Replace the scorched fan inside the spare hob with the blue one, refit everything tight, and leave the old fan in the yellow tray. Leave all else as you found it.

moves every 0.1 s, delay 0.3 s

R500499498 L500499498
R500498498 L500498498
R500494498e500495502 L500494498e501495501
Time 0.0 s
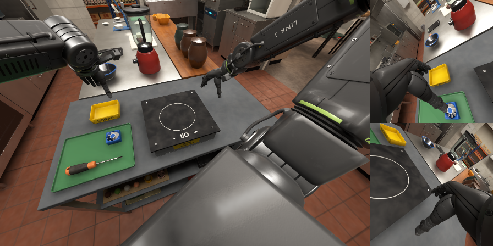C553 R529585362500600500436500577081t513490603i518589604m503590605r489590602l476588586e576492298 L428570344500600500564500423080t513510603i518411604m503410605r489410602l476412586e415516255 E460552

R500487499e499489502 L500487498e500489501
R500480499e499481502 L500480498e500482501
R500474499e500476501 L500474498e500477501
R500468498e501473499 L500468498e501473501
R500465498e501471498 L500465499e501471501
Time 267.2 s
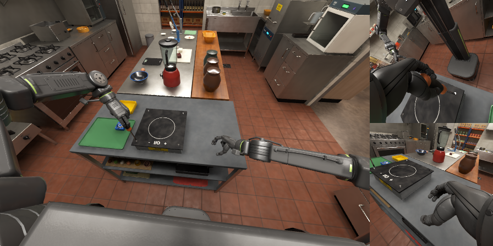C552 R539637319448585493486500599044t512511604i520567605m505568605r492534555l482533550e621569260 L428615341500600500423500564023t514479604i521445605m505441605r491464547l482465543e393542294 E506552

L500504498
hold
hold
hold
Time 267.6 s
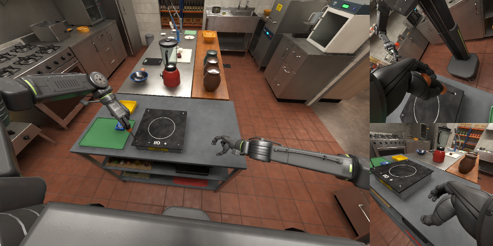C552 R539637319448585493486500599044t512511604i520567605m505568605r492534555l482533550e621569260 L428616341500600500423500564023t514479604i521445605m505441605r491464547l482465543e392543293 E506552

L502500499500496500500
L505500500500490500500
L506501501500479500500e490507490
L507501501500467500500e482513481
L505501501500455500500e474516469
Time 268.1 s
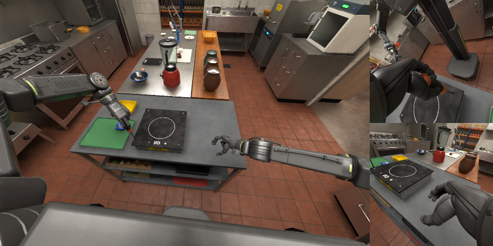C552 R539637319448585493486500599044t512511604i520567605m505568605r492534555l482533550e621569260 L428617341500600500423500563023t514479604i521445605m505441605r491464547l482465543e392543294 E506552

L502500500500447500500t498482495i498507499m500513496e471514461
L500500499501441499500
L499500499501439499500
L500500499501438499500
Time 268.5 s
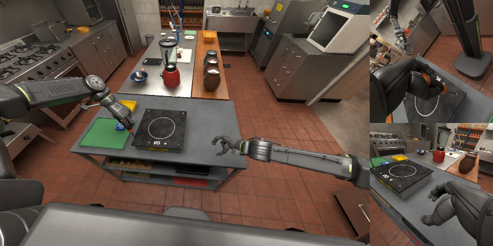C552 R539637319448585493486500599044t512511604i520567605m505568605r492534555l482533550e621569260 L430617341499600500407499537023t515479604i521445605m505441605r491464547l482465543e387546288 E506552

L500500499501438499500
L501501499501438499500e485508467
L501501499502438499500
L501501499502438499500
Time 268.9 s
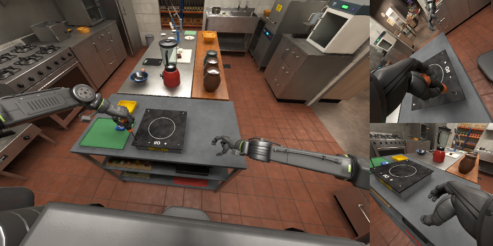C552 R539637319448585493486500599044t512511604i520567605m505568605r492534555l482533550e621569261 L430618342498600499404498473023t513479604i520446605m505441605r491464547l482465543e379549275 E506552

L501500500502438500500
L500500501503437500500
L500500502503437500500
L499500502503436501500
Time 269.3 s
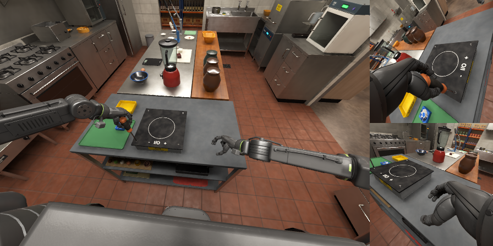C552 R539637319448585493486500599044t512511604i520567605m505568605r492534555l482533550e621569261 L430617341499600497443497418023t513479604i520446605m505441605r491464547l482465543e375551266 E506552

L500500501502437501500e522493546
L501501500501438501500e527485552
L501501499500440501500e540462560
L499501499500444502500e550448560
